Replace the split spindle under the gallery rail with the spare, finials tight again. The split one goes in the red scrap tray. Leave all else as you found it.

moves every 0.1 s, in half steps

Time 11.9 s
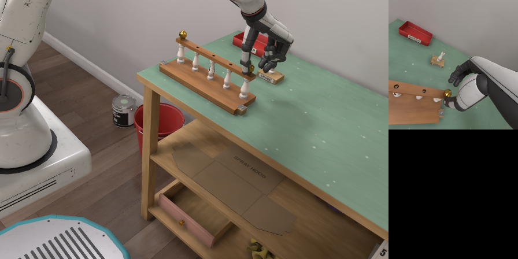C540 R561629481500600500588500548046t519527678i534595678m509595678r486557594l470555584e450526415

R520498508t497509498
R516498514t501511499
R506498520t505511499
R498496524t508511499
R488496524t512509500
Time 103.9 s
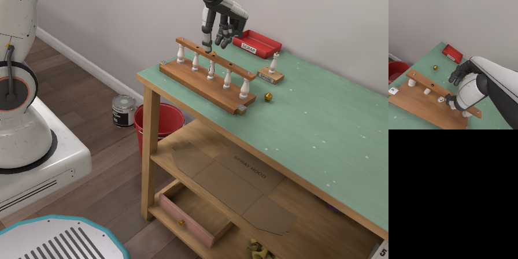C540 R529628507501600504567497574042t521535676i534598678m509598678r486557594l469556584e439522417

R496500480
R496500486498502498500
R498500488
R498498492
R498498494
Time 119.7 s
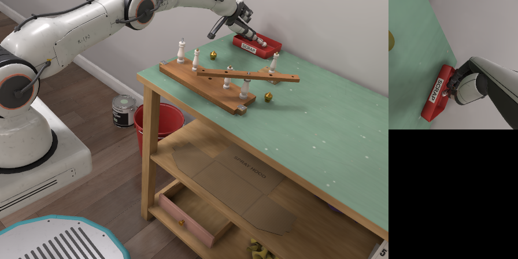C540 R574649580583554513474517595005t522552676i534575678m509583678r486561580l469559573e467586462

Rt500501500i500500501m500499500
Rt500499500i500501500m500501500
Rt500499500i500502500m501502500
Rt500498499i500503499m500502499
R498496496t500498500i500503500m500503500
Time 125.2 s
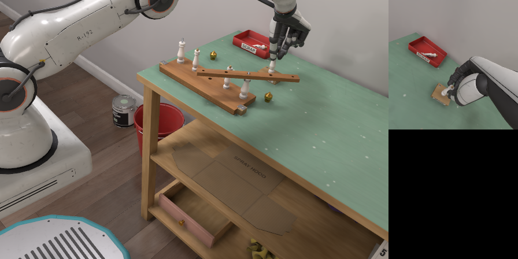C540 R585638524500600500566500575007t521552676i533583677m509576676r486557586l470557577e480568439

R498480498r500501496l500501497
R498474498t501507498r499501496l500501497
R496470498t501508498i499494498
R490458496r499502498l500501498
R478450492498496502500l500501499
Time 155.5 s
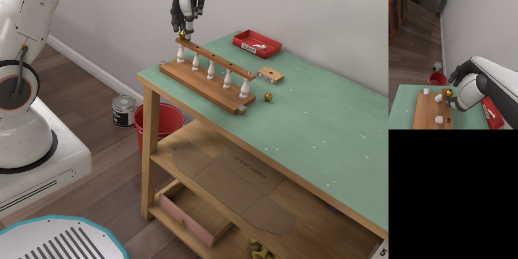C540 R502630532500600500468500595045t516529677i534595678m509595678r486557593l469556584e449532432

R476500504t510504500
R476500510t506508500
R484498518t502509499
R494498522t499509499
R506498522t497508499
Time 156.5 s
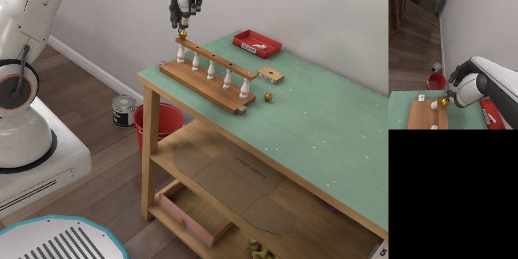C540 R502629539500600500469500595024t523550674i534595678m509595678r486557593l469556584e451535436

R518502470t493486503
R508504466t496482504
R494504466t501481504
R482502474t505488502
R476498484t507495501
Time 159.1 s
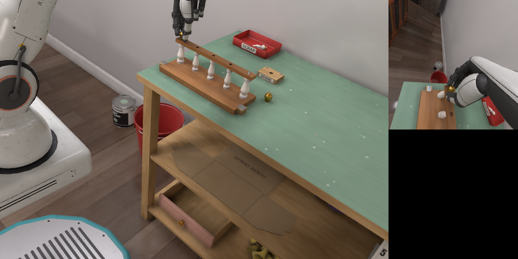C540 R503630528500600500468500595020t521543677i534583678m509586678r486557593l469556584e449531430

R500498498500502500500t501509498i499497499m500495498l501500500
R500498498500514500500t502523494i498491496m499488496r500500497l501500497
R500498496500526500500t503530490i497488494m499485494r500500496l501501496
R500498498500538500500t503530490i497486495m499485494r500500496l501501496
R500498498500548498500t504533488i497484494m499483493r500500496l501501496
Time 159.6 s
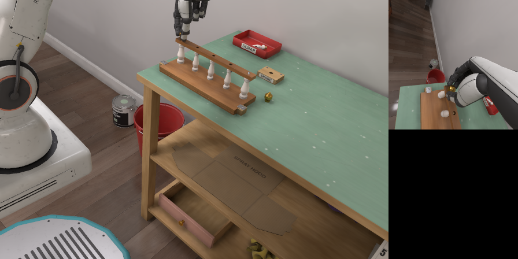C540 R503630528499600500486500599015t521547676i534582678m509584678r486557590l470556581e446528428

R498498498500548498500t504536486i497483494m499482492r500500496
R500498498500544498500t504538485i496482493m499481491r500501496l500501497
R500498498500542498500r500501496l500501497
R500498496500538498500r500501496l500501497
R500498496500534498500
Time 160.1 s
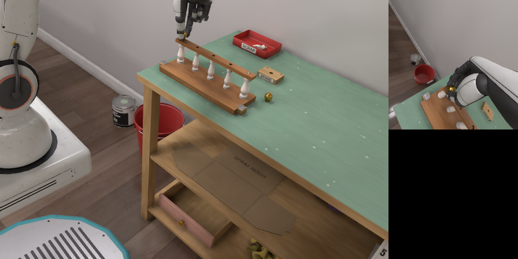C540 R503630528499600500528500596015t521547676i533582678m509585678r486558584l470558575e437523424

R500498496498530498500r499501497l500501497
R500498496498528500500t504531488i497485494m499483492r499501497
R500498496500526500500t504530489m499484493l500501498
R500498496500524498500t505534487i497484494m498482492r500502498
R500498496498524498500t505530489i498486495m498483493
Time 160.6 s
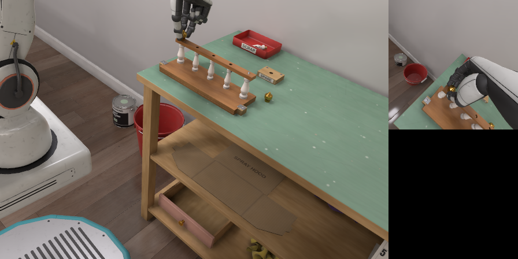C540 R503630529500600501552500586015t520547676i533581678m509585678r486559580l469559572e434522423

R502498496498524500500t506534487i497484494m499482492r500502499
R502498494498524500500t507537485i496482493m499480491
R502498494498526498500
R502500494498526498500m499480490
R502498494500528500500
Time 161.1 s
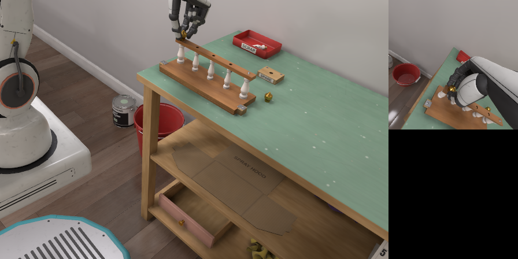C540 R502630529500600500570500572014t519548676i534581678m507584678r486561579l469559572e431521423

R502498494498530500500
R502498494498534500500
R502498494498538500500
R504498492498540500500
R504498492498534498500t511537485m499479490
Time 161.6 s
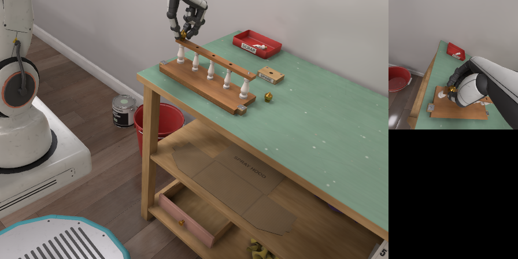C540 R502630529499600501588500547013t516548676i534580677m508585678r486561579l469559572e430522426

R504498492498522498500
hold
hold
R504496490t510528490i497488495m500484493
Rt503510498i499496499m500494498
Rt500499500i500501500m500501500
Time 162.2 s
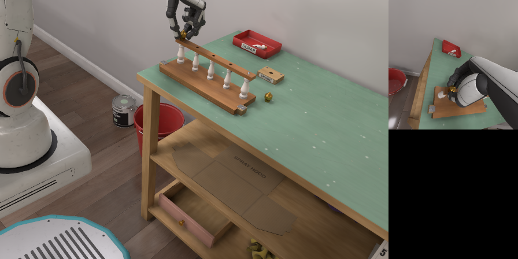C540 R502630529500600501592499540013t516548676i534580677m508585678r486561579l469559572e430523427

Rt500499500m500501500
R502496492t500499499i499501499m500502499
R500494494t499499499i499500499m500503500
R500480496t500496499i499505499m500506500r500499502l500499502
R502464494t503490500i500513499m500510500
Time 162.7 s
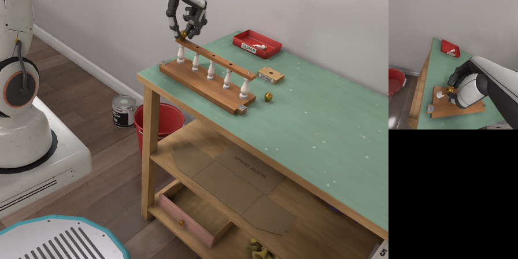C540 R503629528500600500592499539021t516544676i534585678m508588678r486561579l469559572e430522427

R518452484502502500500t504490501i500517500m501510500r500497509l501497507
R538454473504504500500t504494501i500510501m501506500r500498506l501498504
R563470461500500504500i500502501l501498508
R583486451496494508500r500498505
R589496449496490508500i500499500l501499505
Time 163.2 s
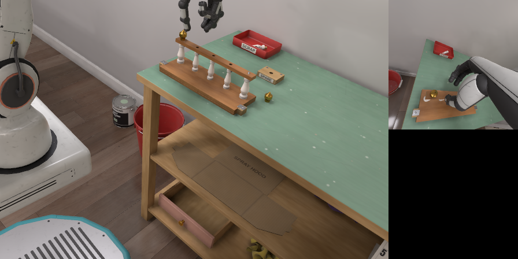C540 R516619521498600500592502539043t521534676i534598678m509598678r486557588l469556582e432521423

R587498449498486506500r500499504
R583498449498484504500r500501502l501500502
R583496449500484504500r500501502
R583498449502484502500
R583498449502484498500
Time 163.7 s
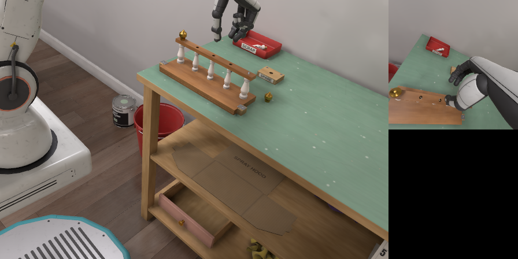C540 R539619507493600498585507552042t521535676i534598678m509598678r486557593l470555585e443525422

R581502447504482496500
R579508449504482494500
R581516449504482492500
R577524451504480492500
R575536453504480492500
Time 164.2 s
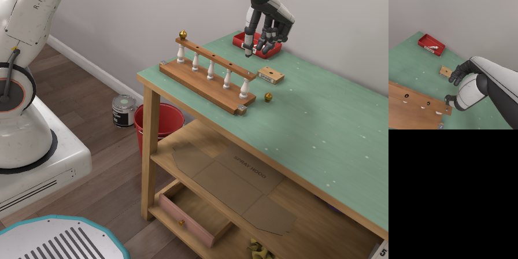C540 R562623494497600499575502567042t521535676i534598678m509598678r486557593l470555585e456530419

R569550457504482492500
R559568463502486494500
R544580469500490498500
R528578480
R514566490500500500500
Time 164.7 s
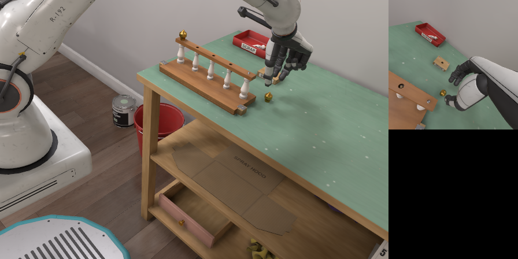C540 R577641485500600500566500575042t521535676i534598678m509598678r486557593l470555585e470540419

R502544498
R498528498
R498512498
R498504500
hold
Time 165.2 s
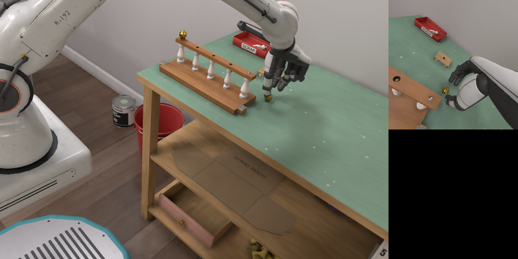C540 R578648484500600500566500575042t521535676i534598678m509598678r486557593l470555585e472543419

hold
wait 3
R496498500
hold
hold
hold
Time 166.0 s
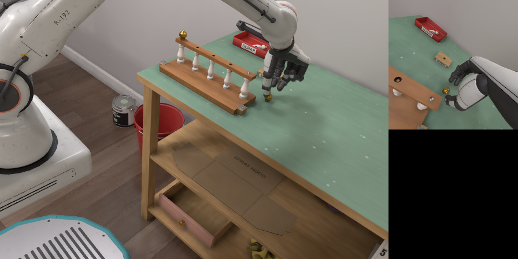C540 R577648485500600500566500575042t521535676i534598678m509598678r486557593l470555585e472543420

R496510502t501505500i500495500m500495500
R494522504
R492526504i500495500m500495500
R494520502t500504500i500495500m500495500
R496514502i500495500m500495500
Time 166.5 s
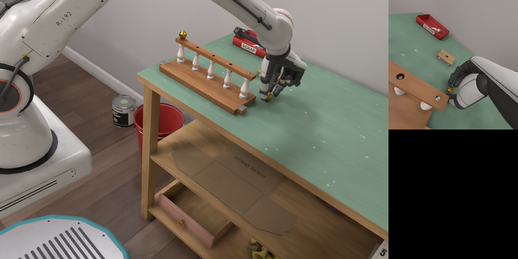C540 R576654486500600500567500575029t522541676i534591678m509591678r486557593l470555585e473544421

R496512502t500504500i500495500m500495500
R496508500t500504500i500495500m500495500
R498506500t500504500i500495500m500495500
Rt500504500i500494500m501500500
Rt500499500i500494500m500501500
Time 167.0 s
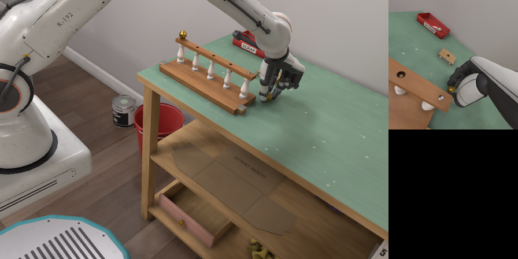C540 R576656486500600500566500575019t522545677i534584678m509587678r486557593l470555585e474545421

R498498498i500497500
Rt500506499i499498499m500495499l500500499
Rt501512497i499497498m500493498r500500496l500500496
Rt501509498i499499499m500496499l501500496
Rt501509498i499497499m500496498r500500496l501501496
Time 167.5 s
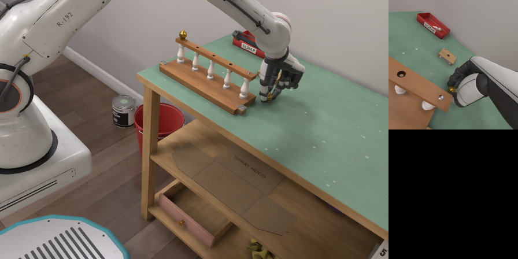C540 R576656486500600500566500575017t522546676i534582678m509586678r486557590l470556581e474545421

Rt501509498m500495498r500500496l501501496
R498496500t501510497i499496498m500494497r499500496
R498480500r499501496l500501497
R498462500500498500500t500511497r500501496l500501497
R496444498498490498500i499495499m499493498r500501496l500501497
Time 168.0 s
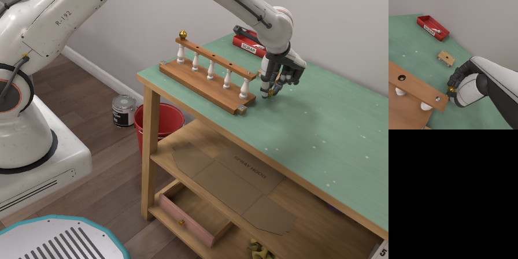C540 R576651486500600500565500576017t522546676i534582677m509586678r486557584l470557576e473543420

R492438498496480498500t500512497r500501496l500501497
R488442500490464498500t501513496m499492497l500501497
R486454500486448500500t501514496i499494498r499502498
R484460498486438502500l500501498
R480462496488436502500r499502499l500501499
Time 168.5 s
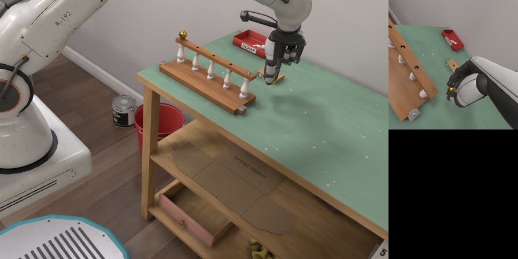C540 R573638485505599490528508596016t522547676i534582678m508586678r486559580l469559572e473543420

R476464496490436502500r500502499
R472466494492438504500
R470470492496438506500
R468472492498440508500
R468474490502442510500
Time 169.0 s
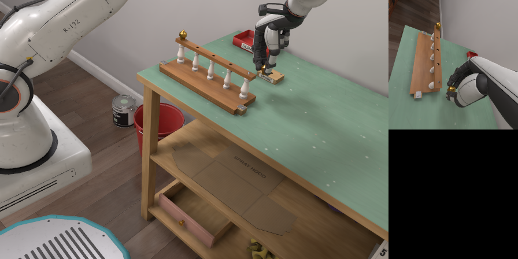C540 R566629484510599489470513594016t522547676i534582678m508586678r486561579l469560572e478550422

R466476490504444512500
R468480488506452512500
R468482490508458512500
R470484492508468512500
R470488492506476512500
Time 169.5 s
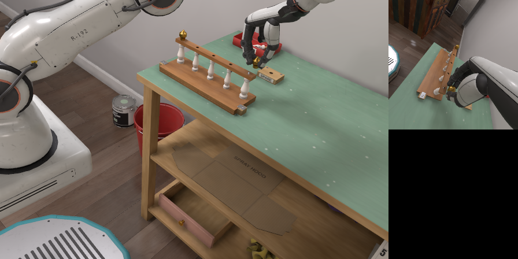C540 R558625482505600499436504577016t522547676i534582678m508586678r486561579l469560572e484559423

R476500494504486510500
R484510496500494508500
R490512498
R494506498
hold
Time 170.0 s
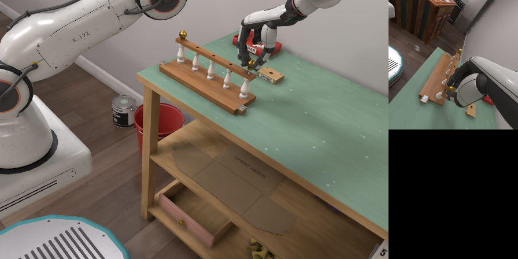C540 R555626481500600500431500572016t522547676i534582678m508586678r486561579l469560572e485561423

hold
Ri499495498m500491496
hold
hold
R496504496504500500500
R494510492506500500500
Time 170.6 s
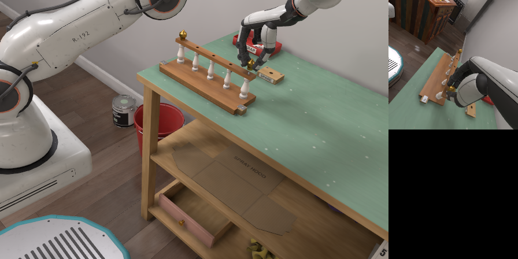C540 R554627481500600501431499572016t522547676i534582677m509585678r486561579l469560572e485560422

R496510492
R498506496502500500500
R498504500
R498504500500504500500
R496502500500520500500
